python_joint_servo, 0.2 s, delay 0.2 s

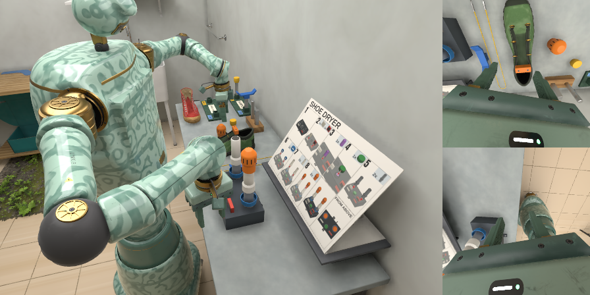R joints 85 65 -93 128 -131 101 -92, 353 -269 221, 0 0 -100, -82 -57 0, 52. L joints 84 76 -94 129 105 -94 81, 350 326 213, 7 0 -100, 3 100 0, 76. Torso joints 411. Base. Camera 443 -743 772, -9 82 -57, 100 8 -5
right.servo_j([1.485, 1.136, -1.621, 2.234, -2.281, 1.761, -1.613])
right.gripper.move(0.052)
left.servo_j([1.472, 1.332, -1.646, 2.253, 1.827, -1.638, 1.408])
left.gripper.move(0.076)
torso.move(0.411)
base.move(0.000, 0.000, 0.000)

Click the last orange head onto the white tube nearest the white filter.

right.servo_j([1.486, 1.135, -1.622, 2.233, -2.282, 1.761, -1.613])
left.servo_j([1.364, 1.523, -1.661, 2.130, 1.775, -1.495, 1.048])
left.gripper.move(0.079)
